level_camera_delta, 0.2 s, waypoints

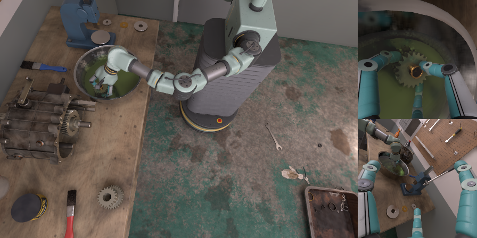R 9 495 983, -65 7 -76, -75 -21 62, 142, tips 0 -82 147, 71 41 147, -71 41 147. L -305 803 486, -53 84 -10, -83 -54 -15, 49, tips 0 11 144, 39 -21 146, -37 -21 146. Camera 839, 9 92 38, 99 -10 0

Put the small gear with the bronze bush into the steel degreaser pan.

R500501500 L500500500500500500541t500541503i506494500m491494500
